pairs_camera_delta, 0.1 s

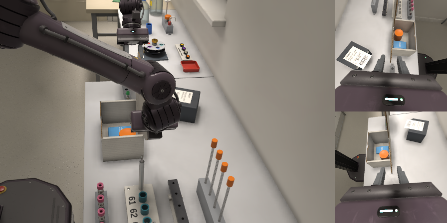R -52 40 884, -19 19 96, 98 -6 20, 34. L -119 -175 1158, 7 99 -7, -98 6 -20, 34. Base. Camera 776, 7 -79 -60

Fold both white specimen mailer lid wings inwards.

R: position x=-4 y=+5 z=+24 rotation rx=+0.3 ry=-0.1 rz=+0.2 | L: position x=+1 y=+25 z=-1 rotation rx=+0.5 ry=-0.2 rz=+0.2 | base forward=+0 left=+0 turn_left=+0.0
